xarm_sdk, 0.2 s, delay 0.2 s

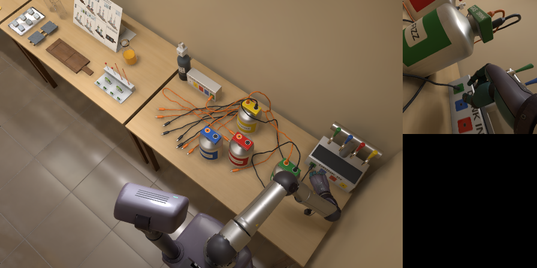R 659 -130 899, 59 19 -78, 32 83 45, 11, tips 16 28 124, 15 66 125, 7 43 74, -10 40 65, -22 40 58. Base. Camera -78 -83 2588, 31 29 -91, 63 -77 -4
arm.set_servo_cartesian([658.6, -129.6, 898.8, 150.3, 25.4, 145.1])
arm.set_gripper_position(98)
arm.move_thumb(15.6, 28.4, 124.0)
arm.move_index(15.5, 65.8, 125.4)
arm.move_middle(6.6, 43.1, 74.1)
arm.move_ring(-9.6, 39.6, 65.3)
arm.move_little(-21.8, 39.8, 58.4)
base.move(0.0, 0.0, 0.0)

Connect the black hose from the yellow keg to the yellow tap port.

arm.set_servo_cartesian([612.0, -149.8, 907.0, 161.4, 14.6, 116.3])
arm.move_thumb(15.5, 28.5, 124.0)
arm.move_index(16.0, 65.9, 125.2)
arm.move_middle(6.6, 43.2, 74.5)
arm.move_ring(-9.7, 39.7, 66.2)
arm.move_little(-21.3, 39.4, 59.5)
base.move(0.1, 0.0, 0.0)
